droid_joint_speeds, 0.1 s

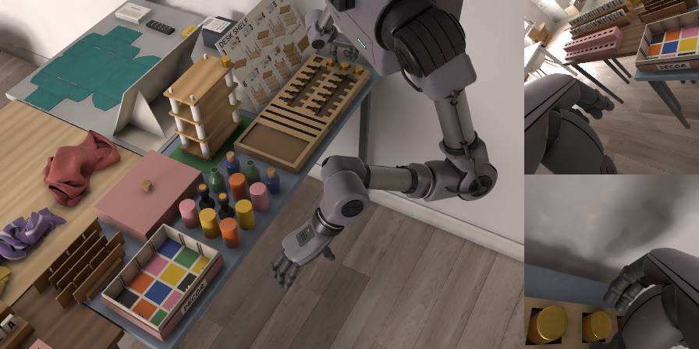R joints -45 36 57 47 -58 146, -205 -597 66, -2 14 -99, -99 -11 0, 43, tips 15 18 124, 23 76 125, 5 76 125, -11 40 66, -27 38 59. L joints -22 12 136 8 -81 0, 333 301 322, -6 7 -100, -99 13 7, 96, tips 15 12 123, 26 -105 124, 5 -106 125, -16 -106 122, -40 -102 103. Torso joints 724. Base. Camera 564 931 1377, -17 -65 -75, -93 35 -9

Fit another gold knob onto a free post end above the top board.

[0.15, -0.05, -0.21, -0.03, 0.03, -0.11, 0.55, 0.000, 0.000, 0.000, 0.000, 0.000, 0.000, 0.000, 0.000, 0.000, 0.000, 0.000, 0.000, 0.000, 0.000, 0.000, 0.00, 0.00, 0.00, 0.00, 0.00, 0.00, 0.00, 0.000, 0.000, 0.000, 0.000, 0.000, 0.000, 0.000, 0.000, 0.000, 0.000, 0.000, 0.000, 0.000, 0.000, 0.000, 0.000, 0.000, 0.000, 0.00]
